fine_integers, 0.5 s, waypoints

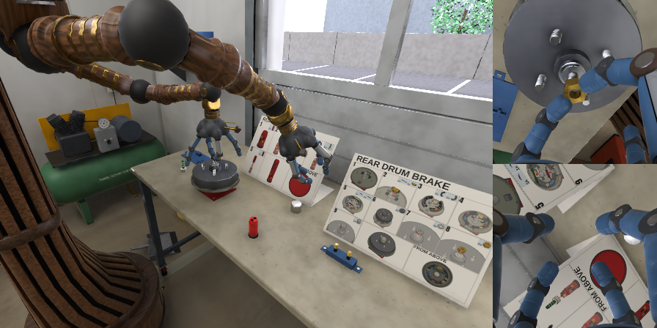R 663 -727 221, 42 -35 -84, 1 93 -38, 68, tips 0 -44 179, 44 0 178, 0 44 179, -43 0 178. L 543 -321 162, -1 1 -100, -32 -95 0, 18, tips 0 20 162, 116 0 177, 0 -18 161, -116 0 177. Base. Camera -39 -1125 653, 61 64 -47, 72 -69 0
66333,-72747,22102,-976,26640,-5230,6799,0,-4389,17864,4392,7,17846,-5,4370,17897,-4325,29,17845,54277,-32079,16210,-30930,5114,151,1847,0,1959,16153,11648,-5,17713,8,-1848,16122,-11590,2,17690,0,0,0

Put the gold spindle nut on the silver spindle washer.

66318,-72711,22160,-976,26634,-5230,6814,0,-4331,17857,4404,8,17840,-5,4384,17892,-4337,29,17840,54437,-32015,16040,-31099,4689,-16,382,0,1264,15722,11620,-7,17725,13,-725,15306,-11655,1,17607,-1,10,-2
